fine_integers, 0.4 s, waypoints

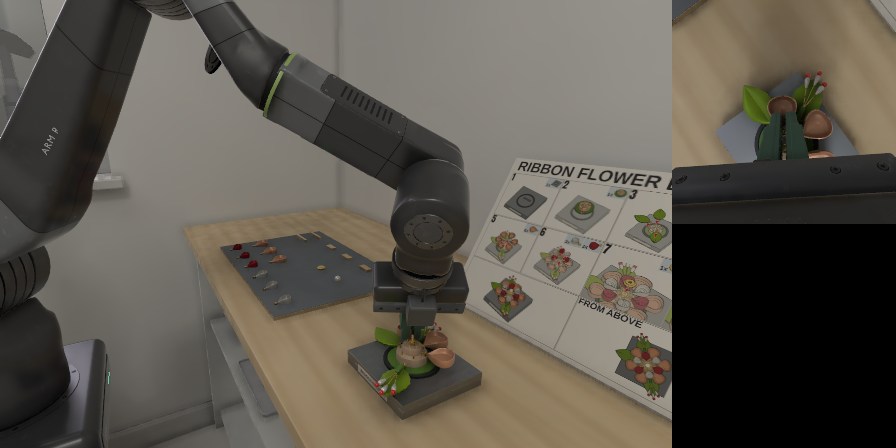R 568 -215 54, 24 39 -89, 85 -52 0, 4. Base. Camera 247 -601 346, 45 85 -27, 88 -47 -1
56837,-21547,5392,-24830,-13958,-6039,388,0,0,0

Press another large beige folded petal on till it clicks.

56757,-21499,5735,-24813,-13909,-5957,4286,-6,-17,0
